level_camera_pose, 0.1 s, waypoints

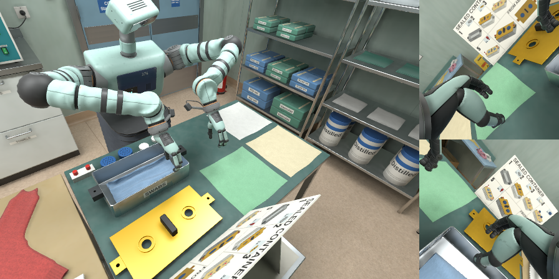R -93 556 524, -2 100 1, 64 1 -77, 46, tips 12 10 104, 18 69 106, 3 69 105. L 58 556 649, -1 100 1, -64 -1 77, 46, tips 13 -10 105, 18 -68 105, 4 -68 105. Base. Camera 1517, 4 65 76, 100 -6 0
R477639381498600501564501423046t500500500i500500500m500500500 L515639412499600501436499577046t500500500i500500500m500500500 B500500500

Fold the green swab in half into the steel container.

R491640388496600505565506424046m500499500 L529640419496600505435494575046t500499500m500501500 B501501500
